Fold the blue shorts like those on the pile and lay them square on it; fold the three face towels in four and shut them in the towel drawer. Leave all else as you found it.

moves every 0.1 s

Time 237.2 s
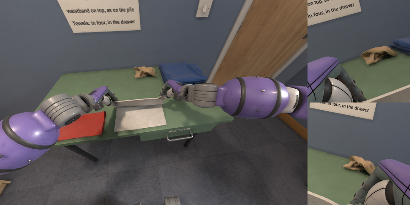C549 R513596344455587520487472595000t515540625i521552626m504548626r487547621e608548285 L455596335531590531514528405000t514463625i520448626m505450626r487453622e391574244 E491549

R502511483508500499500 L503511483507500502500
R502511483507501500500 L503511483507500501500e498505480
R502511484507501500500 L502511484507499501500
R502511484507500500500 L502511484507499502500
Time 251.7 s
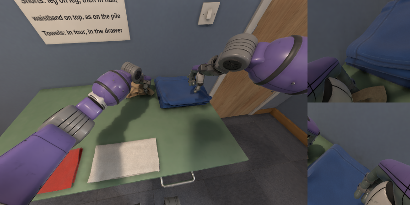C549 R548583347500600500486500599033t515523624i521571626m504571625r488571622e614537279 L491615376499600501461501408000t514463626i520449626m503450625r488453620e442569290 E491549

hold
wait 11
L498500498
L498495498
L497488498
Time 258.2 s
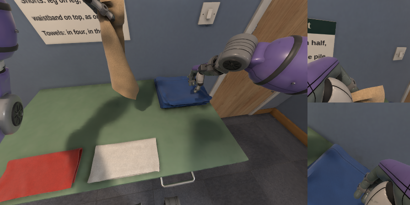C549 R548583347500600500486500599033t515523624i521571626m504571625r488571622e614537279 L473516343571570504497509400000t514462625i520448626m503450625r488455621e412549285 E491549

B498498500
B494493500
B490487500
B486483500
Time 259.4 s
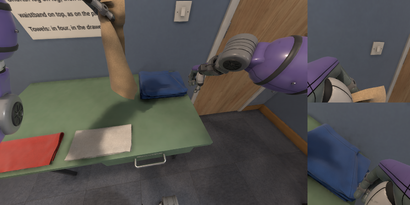C549 R549583347500600500486500599033t515523624i521571626m504571625r488571622e614537279 L473516343571570504496509400000t514462625i520448626m503450625r488455621e412549285 E491549

B471464500
B472465500
B474467500
B476470500
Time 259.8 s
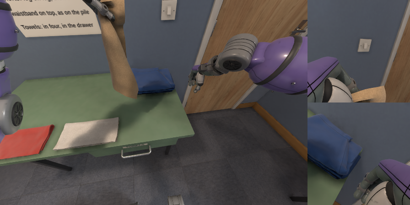C549 R548582347500600500486500599033t515523624i521571626m504571625r488571622e614537279 L473516343571570504496509400000t514462625i520448626m503450625r488455621e412549285 E491549

B479474500
B482477500
B485482500
B489486500
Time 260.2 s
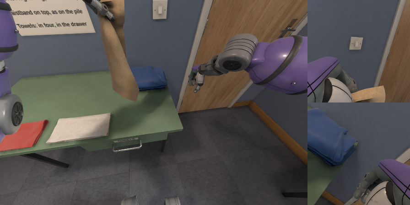C549 R548583347500600500486500599033t515523624i521571626m504571625r488571622e613537279 L473516343571570504496509400000t514462625i520448626m503450625r488455621e412549285 E491549

B493491500
B497496500
hold
hold
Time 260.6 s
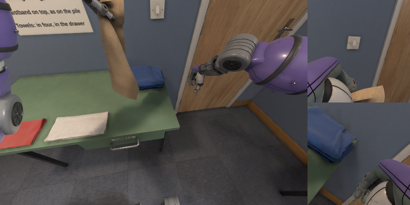C549 R548583347500600500486500599033t515523624i521571626m504571625r488571622e614537279 L473516343571570504497509400000t514462625i520448626m503450625r488455621e412549285 E491549

hold
hold
hold
hold
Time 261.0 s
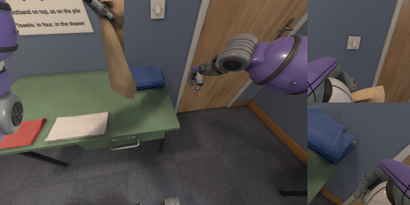C549 R548583347500600500486500599033t515523624i521571626m504571625r488571622e614537279 L473516343571570504496509400000t514462625i520448626m503450625r488455621e412549285 E491549

R497499500499500504500t500496500i500504500m500504501r500504500
R493497500499500508500r500505500
R490495500498500513500m500504500
R487493500497500516500t500498500i500502500
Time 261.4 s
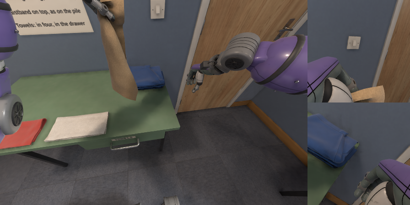C549 R545581347489599498486500599040t515519624i521574626m504575626r488576622e615537278 L473516343571570504496509400000t514462625i520448626m503450625r488455621e412549285 E491549

R486493501497500518500
R485493501498500519500
R486493500497500519500
R486493500497500518500
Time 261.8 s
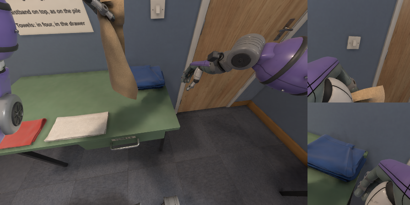C549 R538578347462592494485501599042t515519624i521575626m504575625r488576622e616538275 L473516343571570504496509400000t514462625i520448626m503450625r488455621e412549285 E491549

R485494500498500518500
R485494500498500518500
R485494500497500519500
R485494501497500519500
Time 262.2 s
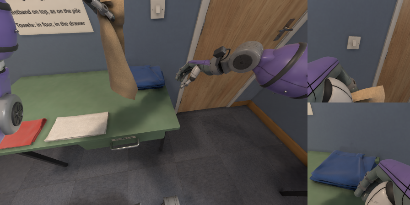C549 R530575347438578491485500599042t515519624i521575626m504575625r488576622e617540274 L473516343571570504496509400000t514462625i520448626m503450625r488455621e412549285 E491549

R485495501497500518500
R485495500497500518500
R485495500497500519500e499504501
R484495500497500519500e498507502
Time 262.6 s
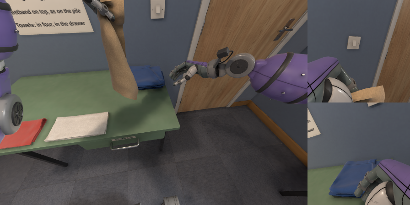C549 R523571347420558487485500599042t515519624i521575626m504575625r488576622e616542274 L473516343571570504496509400000t514462625i520448626m503450625r488455621e412549285 E491549

R483494500497500518500
R485495500497500517500
R488496501498501515500
R491498500499501510500
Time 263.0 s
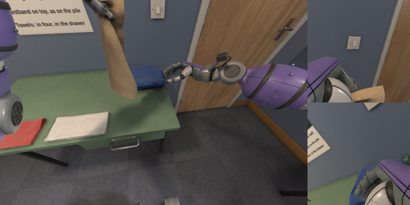C549 R516568348408536486485500599042t515519624i521575626m504575625r488576622e614548275 L473516343571570504496509400000t514462625i520448626m503450625r488455621e412548285 E491549

R495499500500500506500
hold
hold
hold
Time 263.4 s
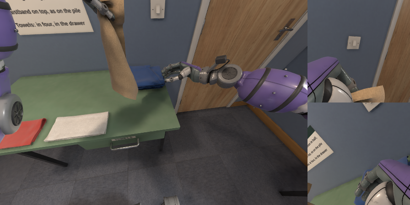C549 R515568348406531486485500599042t515519624i521575626m504575625r488576622e614551275 L473516343571570504496509400000t514462625i520448626m503450625r488455621e412548285 E491549

hold
hold
hold
hold
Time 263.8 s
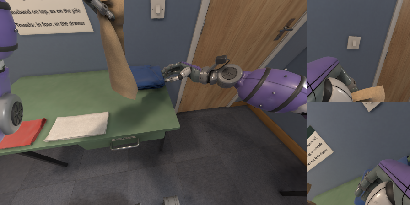C549 R515568348406531486485499599042t515519624i521575626m504575625r488576622e614551275 L473516343571570504496509400000t514462625i520448626m503450625r488455621e412548285 E491549

hold
hold
hold
hold
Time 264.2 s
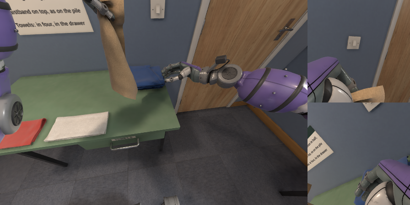C549 R515568348406531486485499599042t515519624i521575626m504575625r488576622e614551275 L473516343571570504496509400000t514462625i520448626m503450625r488455621e412548285 E491549

hold
hold
hold
R495499501499501501500
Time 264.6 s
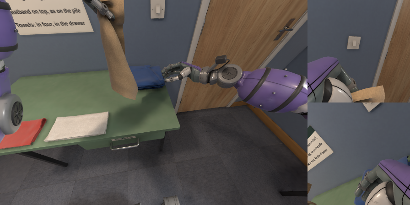C549 R515568348406531486485499599042t515519624i521575626m504575625r488576622e614551275 L473516343571570504496509400000t514462625i520448626m503450625r488455621e412548285 E491549

R489498501499502502500
R482498502500502503500
R477497503500503504500
R477497503499503504500
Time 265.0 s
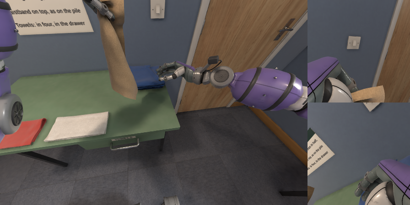C549 R508567349404526489489500599042t515519624i521575626m504575625r488576622e611549280 L473516343571570504496509400000t514462625i520448626m503450625r488455621e412548285 E491549

R478496502499503504500
R480497502500503504500
R480497503500504504500
R478499504499504503500
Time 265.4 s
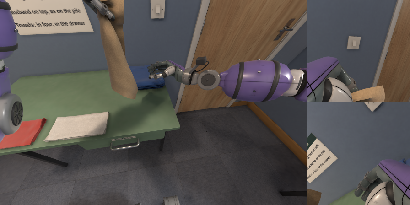C549 R498564350402520494493499600042t515519624i521575626m504575625r488576622e605536289 L473516343571570504496509400000t514462625i520448626m503450625r488455621e412548285 E491549

R477498504499504503500
R478498503500504504500
R482498502500503503500
R489499502
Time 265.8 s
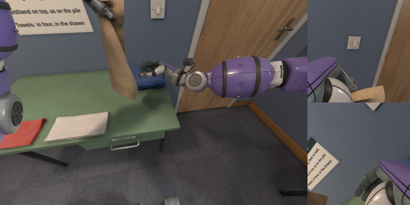C549 R489563352401515499499500600042t515519624i521575626m504575625r488576622e597532296 L473516343571570504496509400000t514462625i520448626m503450625r488455621e412548285 E491549

R495499501500501501500
hold
hold
hold
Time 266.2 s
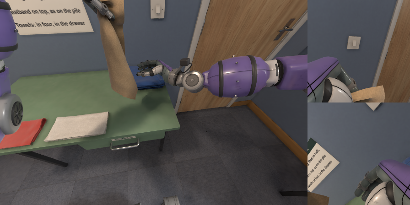C549 R488563352401514499499500600042t515519624i521575626m504575625r488576622e596532297 L473516343571570504496509400000t514462625i520448626m503450625r488455621e412548285 E491549

hold
hold
hold
R498499499500498499500t500502500i500497500m500499500r500498500
R495498498500497499500t500505500i500495500m500495500r500495500
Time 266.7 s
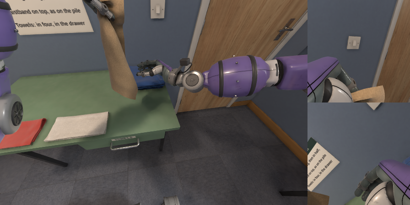C549 R487563352401514498498500600042t515519624i521575626m504575625r488576622e596532297 L473516343571570504496509400000t514462625i520448626m503450625r488455621e412548285 E491549

R491497498500496499500
R488496498500495499500m500499500
R487496497500495498500t500508499i500495499m500499500
R487497497500496498500t499500500i500499500m500499500
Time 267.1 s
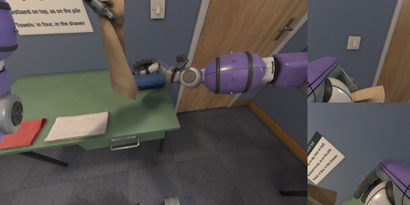C549 R483562350402516492491500600032t515524624i521570626m504572625r488571622e594531299 L473516343571570504496509400000t514462625i520448626m503450625r488455621e412548285 E491549

R487498497500497498500t500499500
R487499498500497499500i500502500
R486500498500498499500
R486501498500498498500
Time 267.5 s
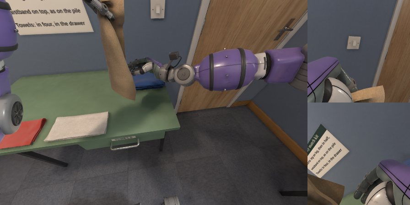C549 R477561349402518487487500599032t515524624i521570625m504570625r488571622e589530302 L473516343571570504496509400000t514462625i520448626m503450625r488455621e412548285 E491549

R487500499
R487499499501499499500
R489499499501499499500
R492500499
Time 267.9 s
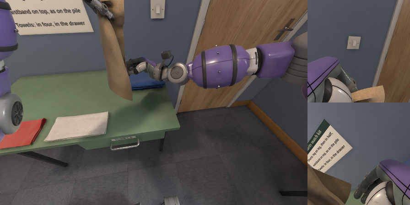C549 R471561349403520485485500599032t515523624i521570625m504570625r488571622e585528304 L473516343571570504496509400000t514462625i520448626m503450625r488455621e412548285 E491549

hold
R499500500
hold
hold
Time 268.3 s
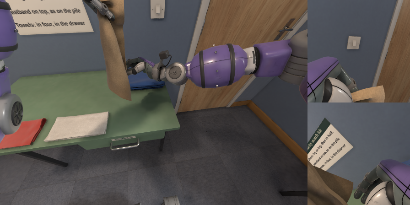C549 R470561349403520485485500599032t515523624i521570625m504570625r488571622e584528305 L473516343571570504496509400000t514462625i520448626m503450625r488455621e412548285 E491549

hold
hold
Rt500505500i500496500m500496500r500495500
Rm500495500
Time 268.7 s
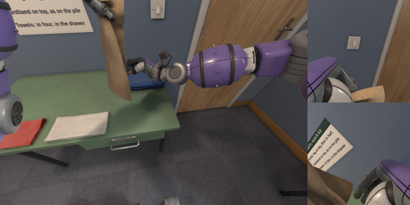C549 R470561349403520485485500599031t515524624i521570625m504570625r488570622e584528305 L473516343571570504496509400000t514462625i520448626m503450625r488455621e412548285 E491549

Rt500505500i500496500r500495500
Rt500504500i500496500m500495500r500495500
Rt500504500i500496500m500495500r500495500
Rt500504500i500496500m500495500r500495500
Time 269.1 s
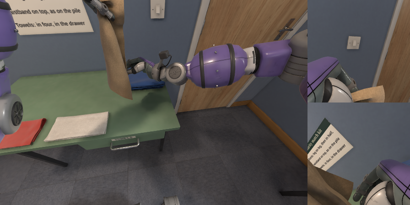C549 R470561349403520485485500599019t515530624i521564625m504563625r488563622e584528305 L473516343571570504496509400000t514462625i520448626m503450625r488455621e412548285 E491549

Rt500504500i500495500m500495500r500495500
Rt500504500i500495500m500495500r500495500
Rt499504500i500495500m500495500r500495500
Rt499504500i500495500m500495500r500495500
